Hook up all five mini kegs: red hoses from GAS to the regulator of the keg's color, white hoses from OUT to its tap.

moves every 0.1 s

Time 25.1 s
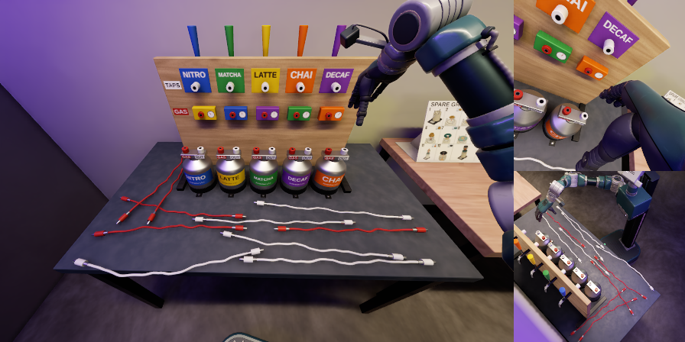C542 R570550365499600500527500596096t515488623i521606624m504606625r487607622l472604602e598548282 E515542

R499499499
R499498499
R498493499e500494500
R498487499e500488500
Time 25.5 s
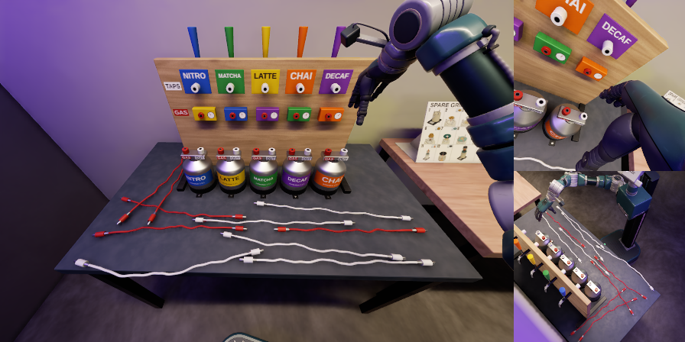C542 R569550365499600500527501596096t515488623i521606624m504606625r487607622l472604602e597548282 E515542

R498481499e500483500
R499477499e499479501
R499473499e498477501
R498479499e499481501
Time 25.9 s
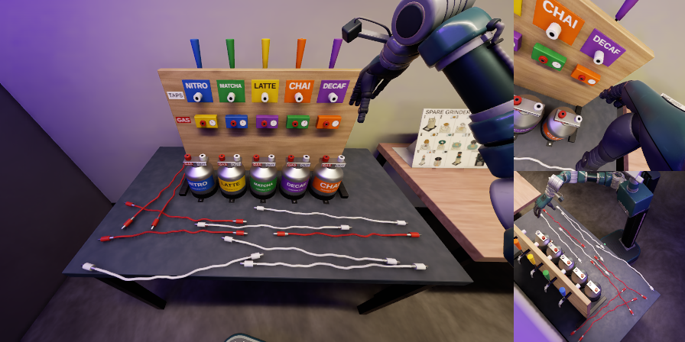C542 R570548365499600500527500596096t515488623i521606624m504606625r487607622l472604602e597547282 E515542

R498481499e500482500
R499482499e500482500
R499483499e500485500
R499484499e500485501
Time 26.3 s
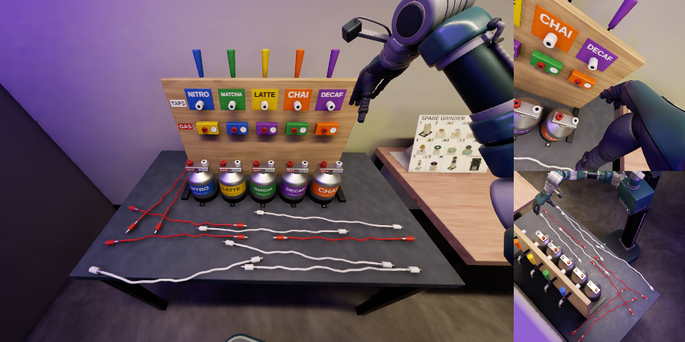C542 R570548365499600500527501596096t515488623i521606624m504606625r487607622l472604602e597547282 E515542

R498481499e500482500
R498481499e500482500
R499482499e500483500
R499483499e500484501
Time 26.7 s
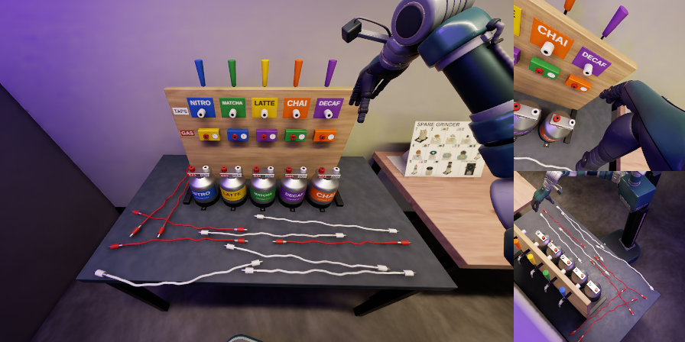C542 R570548365499600500527501596096t515488623i521606624m504606625r487607622l472604602e597547282 E515542

R499481499e500482501
R498478499e500479500
R498478499e500479500
R498479499e500480500
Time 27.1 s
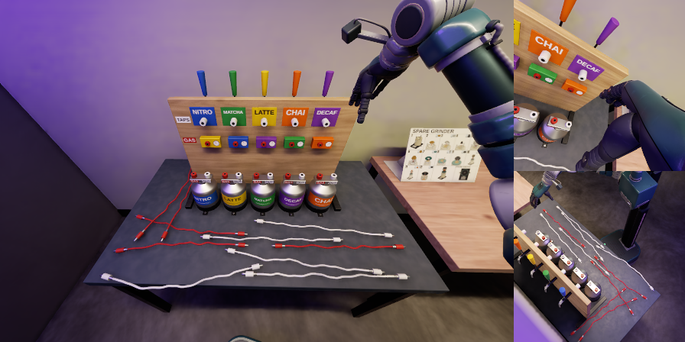C542 R570549365499600500527501596096t515488623i521606624m504606625r487607622l472604602e597548282 E515542

R498482499e500481501
R499486499e502485499
R499492499
hold
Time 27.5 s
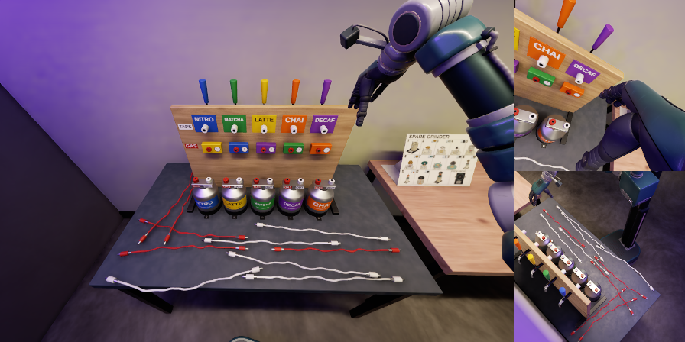C542 R570551365499600500527500596096t515488623i521606624m504606625r487607622l472604602e598548282 E515542

hold
hold
R498499499
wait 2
Ri501500500r500489501l500498501
Ri502500500m501500500r500458494l502476507
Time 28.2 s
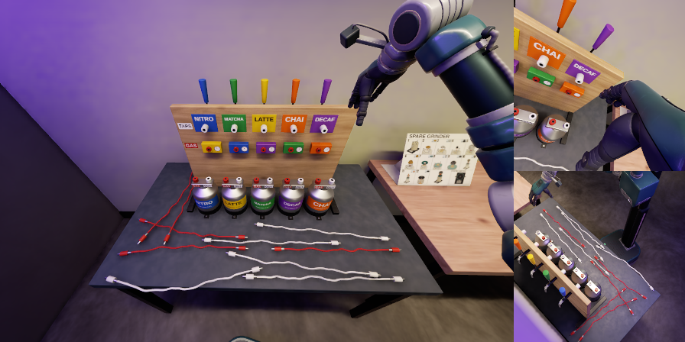C542 R569550365499600500527501596096t515488623i521606624m504606625r487604622l472604603e597548282 E515542

Rm502500500r502436467l506446496
Ri502500500m502500500r503449447l507439468
Rr502476456l504462454
Rl502488463
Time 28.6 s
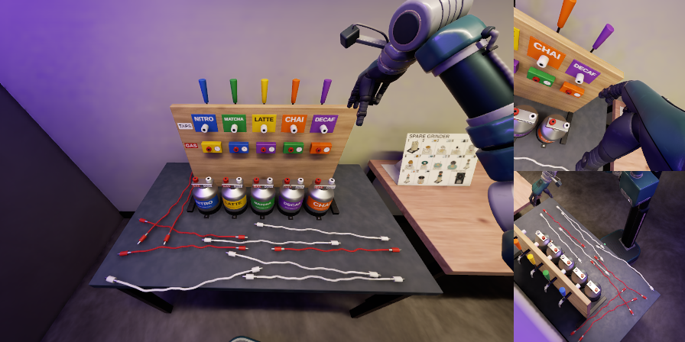C542 R569550365499600500527501596096t515488623i524605624m506606625r490540575l478539577e597548282 E515542

Rl500500483
Rr500501495l501500494
Rr500500498
R499501498499499499500r500500498
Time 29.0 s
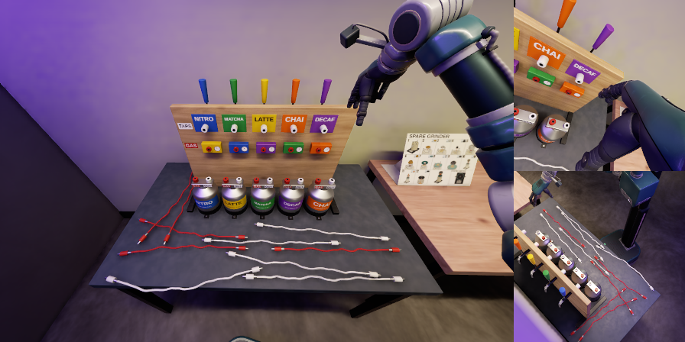C542 R569550365499600500527501596096t515488623i524605624m506606625r490540568l479539560e597548282 E515542

R501504497498497497500r500500498
R503508495497494496500r500500498
R505512493496492495500
R506515492494490494500
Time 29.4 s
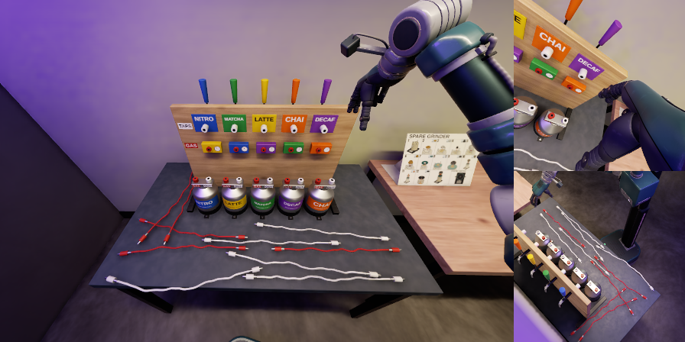C542 R572554364505600495519504598096t515488623i524605624m506606625r490540566l479539559e599549281 E515542

R507518491493488492500
R509521489492485491500
R511524487490483491500e509505491
R513526485489481491500
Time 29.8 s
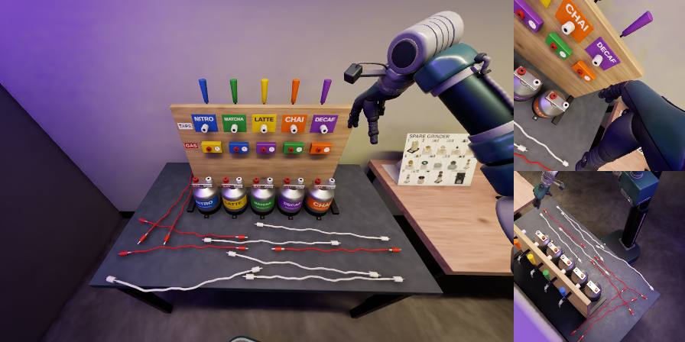C542 R577564359520597485498515599096t515488623i524605624m506606625r490540566l479539559e602552278 E515542

R514528483488479490500
R515530481487476491500
R516532480486474491500
R517533479486473492500
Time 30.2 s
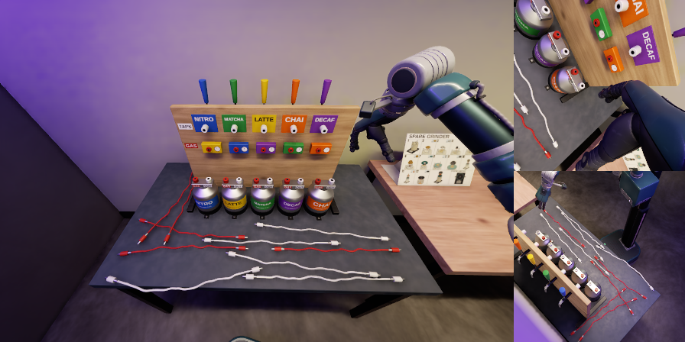C542 R585577351539589478468536588096t515488623i524605624m506606625r490540566l479539559e606556274 E515542

R516534477485471493500e512507485
R517534475485469494500e512504484
R517534474485468496500e512507482
R516535472484468498500e510511484
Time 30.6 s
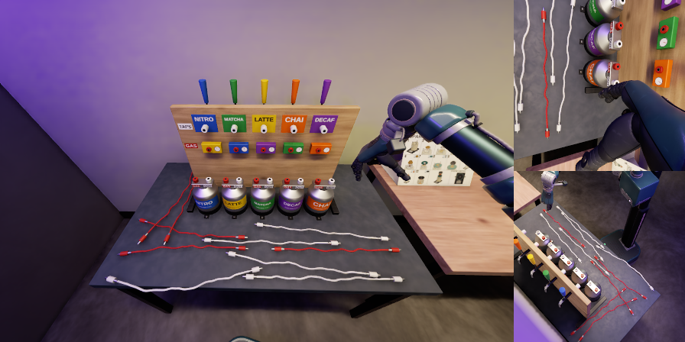C542 R593592340557580481438556555096t515488623i524605624m506606625r490540566l479539559e611559266 E515542

R515535472484467500500e510511482
R513535471485466502500e510507482
R512534470486466504500e510508480
R511533469486466506500e509509480
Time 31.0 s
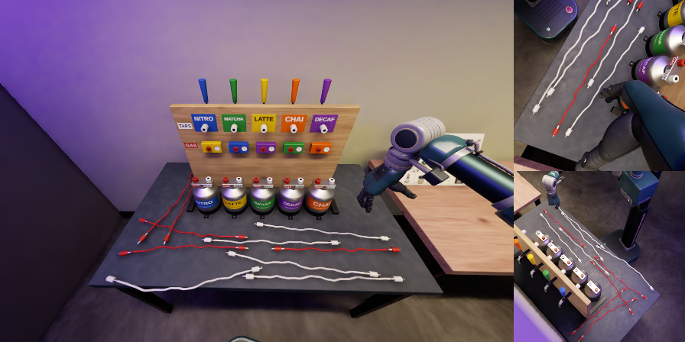C542 R600607328561579494421561504096t515488623i524605624m506606625r490540566l479539559e615563258 E515542

R508533468487467508500e508506482
R506532468488468510500e508506480
R504530467488469511500e507506481
R502528467489471513500e506506482
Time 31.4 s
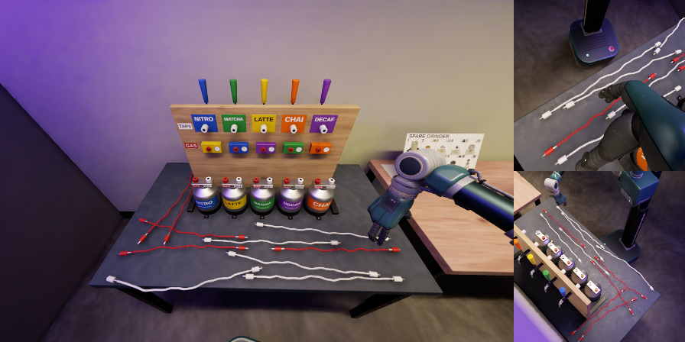C542 R602622315549587506424546455096t515488623i524605624m506606625r490540566l479539559e619565250 E515542

R500526467491473514500e505506483
R499524468492474515500e505504482
R497522468493476516500e504503485
R495519469494479516500e504503484
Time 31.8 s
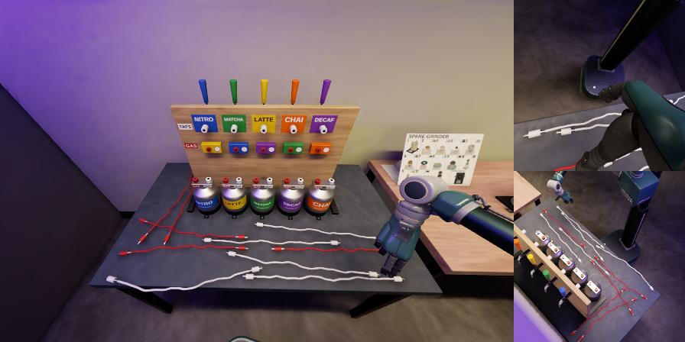C542 R601633301524596510440523423096t515488623i524605624m506606625r490540566l479539559e621567242 E515542

R495516471495481515500e503503486
R495514474495483515500e502503489
R494512476496485514500e502501489
R494509478497488512500e502500489
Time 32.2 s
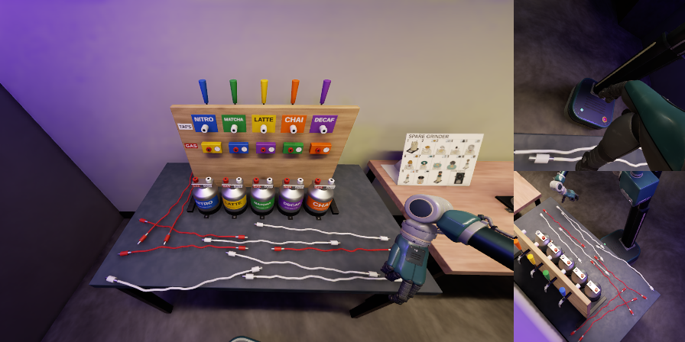C542 R598640290500600507459506409096t515488623i524605624m506606625r490540566l479539559e622568236 E515542

R494507480498490511500e502500489
R495506484499491510500
R495504487499493508500
R496502490499496505500
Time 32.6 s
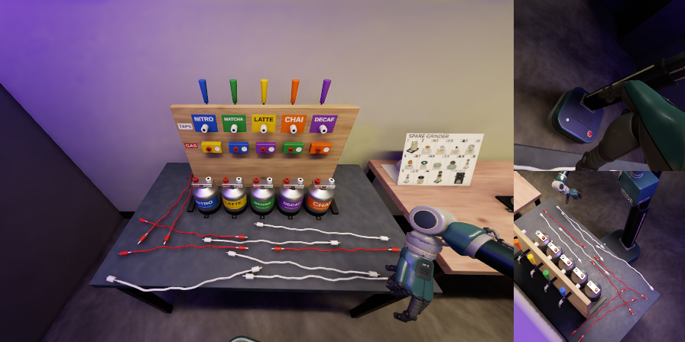C542 R596643282484599504472499404096t515488623i524605624m506606625r490540566l479539559e622568233 E515542

R497501494499497503500
hold
R499500499
hold
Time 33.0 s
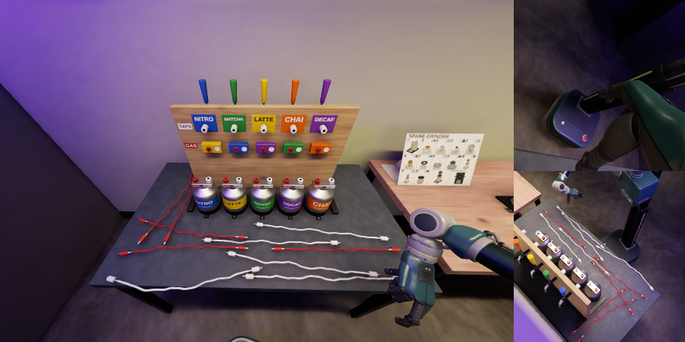C542 R595643281481598502475497403096t515488623i524605624m506606625r490540566l479539559e623569232 E515542

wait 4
R498499499
R497499499
hold
hold
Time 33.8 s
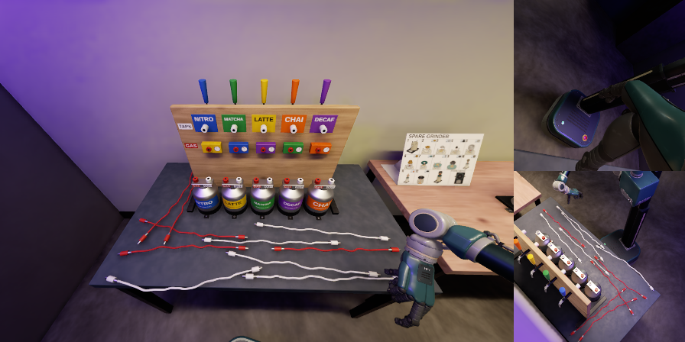C542 R595643281481598502474497403096t515488623i524605624m506606625r490540566l479539559e623569232 E515542

hold
B501504502
B503513507
R498499500 B505526514
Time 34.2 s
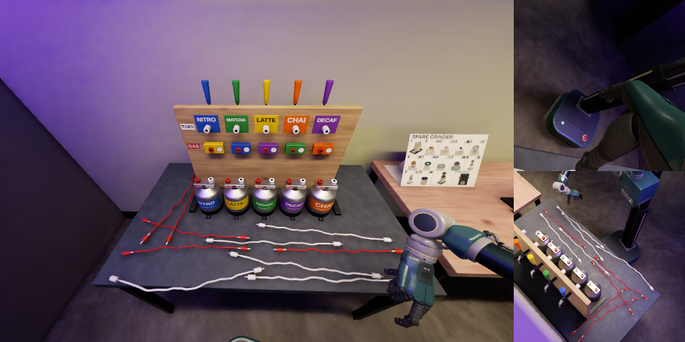C542 R594644281481598502474497403096t515488623i524605624m506606625r490540566l479539559e622569232 E515542

B507538520
B509549525
B510556529
B511560532
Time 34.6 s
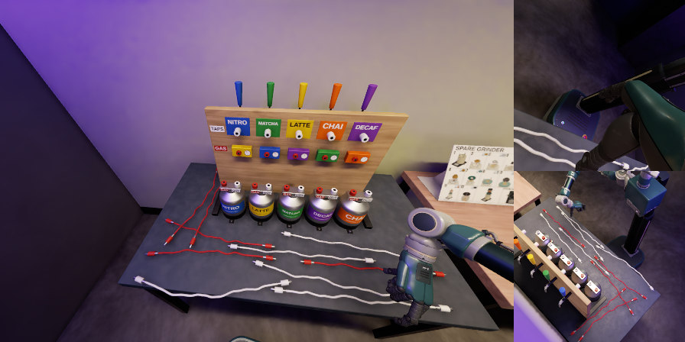C542 R594643281481598502475497403096t515488623i524605624m506606625r490540566l479539559e625569229 E515542

B511561533
B510560532
B509557529
B509550526
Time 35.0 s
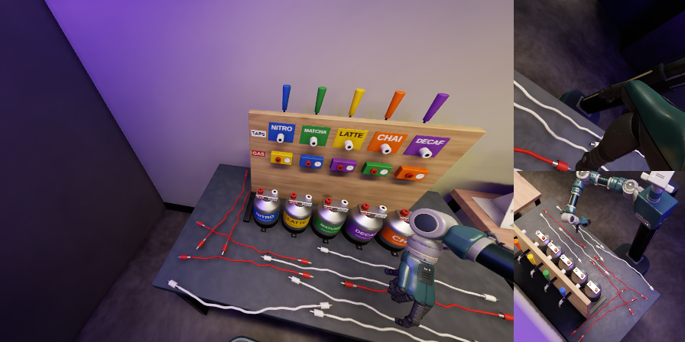C542 R595643280481598502474497403096t515488623i524605624m506606625r490540566l479539559e626569229 E515542

B508541522
B506529516
B503517509
hold
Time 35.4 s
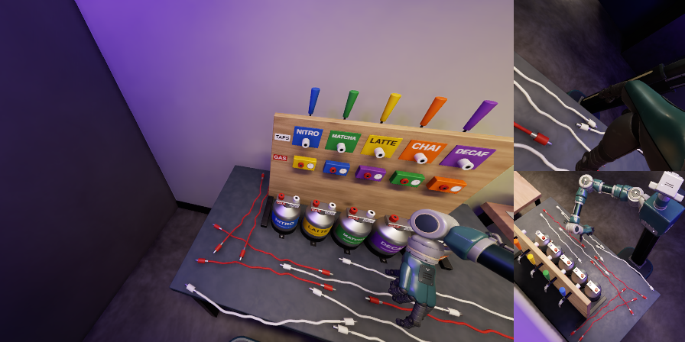C542 R596643280481598502474497403096t515488623i524605624m506606625r490540566l479539559e624568231 E515542

hold
hold
hold
hold
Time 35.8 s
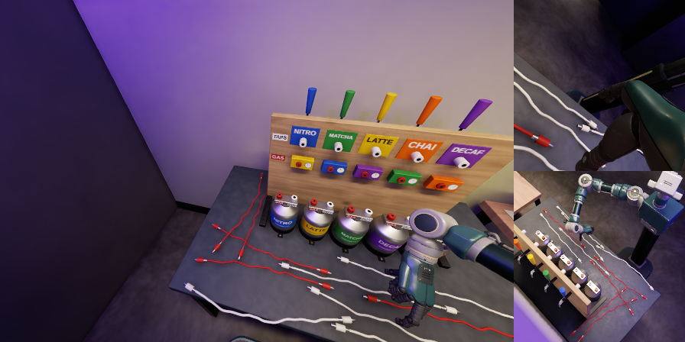C542 R595643281481598502474497403096t515488623i524605624m506606625r490540566l479539559e622569232 E515542

hold
hold
hold
hold
E488506
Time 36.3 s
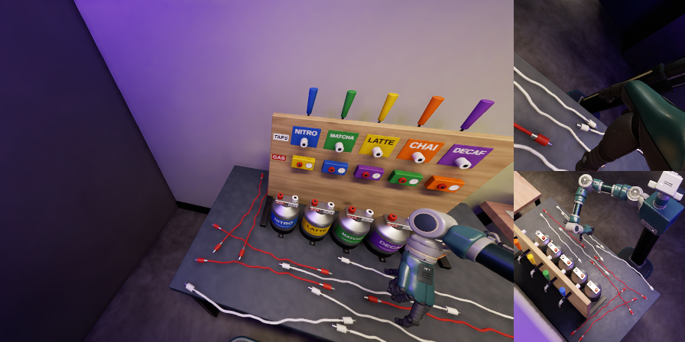C542 R595643281481598502474497403096t515488623i524605624m506606625r490540566l479539559e623569232 E515542

E461517
E429532
E405542
E400545
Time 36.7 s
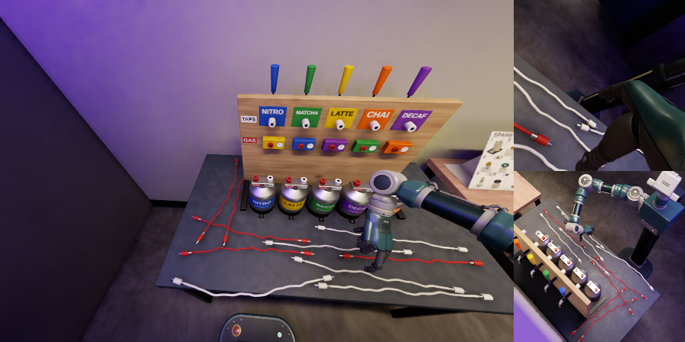C548 R580641303481598498498497400096t515488623i524605624m506606625r490540566l479539559e619566263 E501548

E416538
E447524
hold
hold
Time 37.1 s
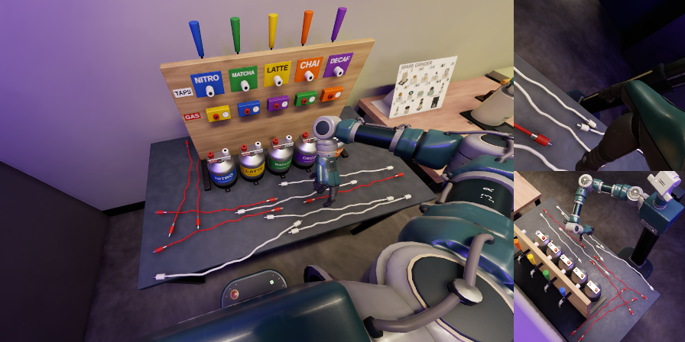C555 R556639325483598492527497404096t515488623i524605624m506606625r490540566l479539559e605564297 E484556

hold
hold
hold
hold
R498508499t500503501i500494501m500497500
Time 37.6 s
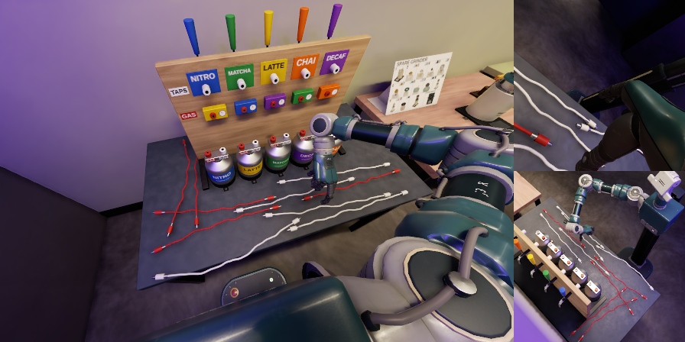C556 R555639325483598492528497404096t515488623i524605624m506606625r490540566l479539559e604564298 E484556

R496516498t500509501i500488501m500491500
R488517496501500500500t500512501i500486501m500488500
R478513495503499500500t500512500i500488500m500488500
R467509493507498499500t500511500i500489500m500488500
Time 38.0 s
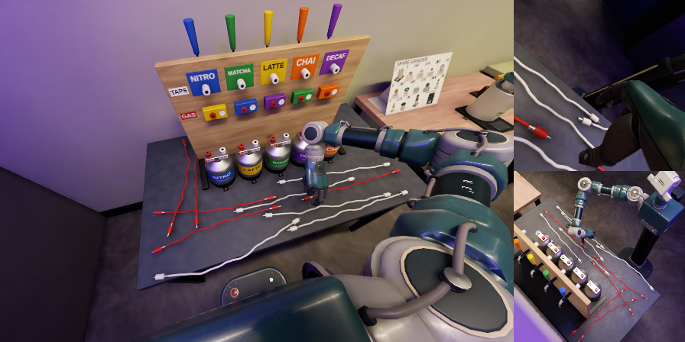C556 R548646324483598495529500404074t515501624i524589626m506593625r490540566l479539559e601567301 E484556

R460507491513497498500t500513500i500489500m500488500
R455505488519496497500t500514500i500490500m500488500
R452505486523495496500t500505500i500495500m500494500e484505515
R447507483524494496500t500503500i500497500m500495500e473510522
